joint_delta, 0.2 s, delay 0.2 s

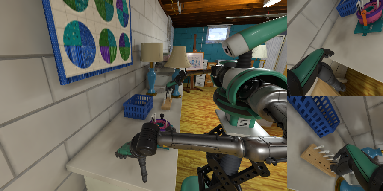R joints 117 97 -121 131 45 -69 38, 405 -408 153, -1 -35 -94, 100 -3 0, 9, tips 15 30 124, 15 64 126, 7 44 74, -10 40 66, -21 39 59. L joints 30 90 -36 92 116 -54 -48, 445 455 136, 0 1 -100, -77 63 0, 96, tips 15 17 120, 21 -111 122, 4 -112 123, -12 -112 118, -28 -109 99. Torso joints 355. Base. Camera 303 800 548, 28 -90 -34, -96 -29 -1

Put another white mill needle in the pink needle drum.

R460566546351565628285499t500500500i500500500m500500500r500500500l499500500 L500499500499499499500500t500500500m501500500r500500500l500500500 B500500500
